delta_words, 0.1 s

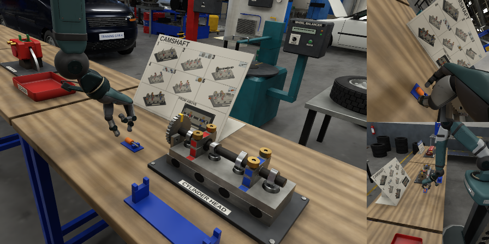R -151 377 675, 16 98 -15, 68 0 73, 15, tips 15 26 124, 15 68 126, 6 44 74. Base. Camera 1279, 3 45 89, 100 -7 0

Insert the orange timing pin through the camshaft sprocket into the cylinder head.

R right 8 down 18 away 8 ccw 1 close 1t500500500i500500500m500500500 B500500500
